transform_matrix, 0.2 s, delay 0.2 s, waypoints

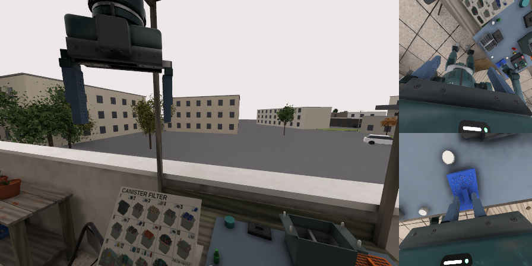R 164 -458 66, 0 0 -100, -55 -84 0, 28. L 352 21 607, 0 0 -100, 0 -100 0, 110. Base. Camera 118 -27 608, 95 -29 -14, -29 -96 0
right matrix: 0.837 -0.547 -0.002 0.164 -0.547 -0.837 0.003 -0.458 -0.003 -0.001 -1.000 0.066; gripper: 0.028
left matrix: 1.000 0.000 0.002 0.352 0.000 -1.000 -0.001 0.021 0.002 0.001 -1.000 0.607; gripper: 0.110
base: 0.000 0.000 0.000

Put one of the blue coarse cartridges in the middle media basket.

right matrix: 0.837 -0.547 -0.001 0.164 -0.547 -0.837 0.002 -0.459 -0.002 -0.001 -1.000 0.046
left matrix: 1.000 0.000 0.002 0.352 0.000 -1.000 -0.001 0.020 0.002 0.001 -1.000 0.607
